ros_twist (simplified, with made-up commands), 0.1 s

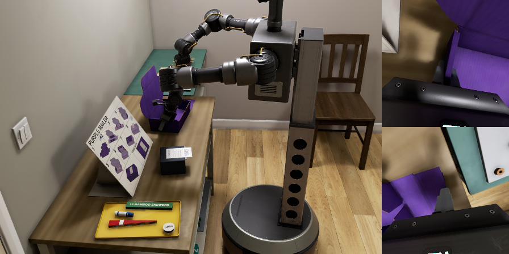R 598 -296 55, 8 0 -100, -7 -100 -1, 0. L 592 98 25, 44 1 -90, 3 -100 0, 9. Base. Camera -64 1679 1015, 26 -82 -50, -96 -27 -5

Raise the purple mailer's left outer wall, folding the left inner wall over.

right_twist: {linear: {x: 0.004, y: -0.026, z: -0.092}, angular: {x: -0.02, y: 0.01, z: 0.21}}
right_gripper: {position: 0.000}
left_twist: {linear: {x: 0.000, y: 0.000, z: 0.000}, angular: {x: 0.00, y: 0.00, z: 0.00}}
left_gripper: {position: 0.006}
cmd_vel: {linear: {x: 0.000, y: 0.000}, angular: {z: 0.00}}
